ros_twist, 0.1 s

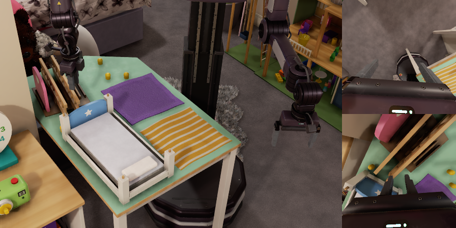R 130 -505 877, 0 -1 -100, -98 22 0, 30. L 450 264 909, 0 -1 -100, 0 -100 1, 110. Base. Camera 1531 -169 1964, -75 2 -66, 0 100 4

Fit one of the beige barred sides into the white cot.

right_twist: {linear: {x: -0.080, y: -0.046, z: -0.007}, angular: {x: 0.00, y: 0.00, z: -0.72}}
right_gripper: {position: 0.030}
left_twist: {linear: {x: 0.000, y: 0.000, z: 0.000}, angular: {x: 0.00, y: 0.00, z: 0.00}}
left_gripper: {position: 0.110}
cmd_vel: {linear: {x: 0.000, y: 0.000}, angular: {z: 0.00}}
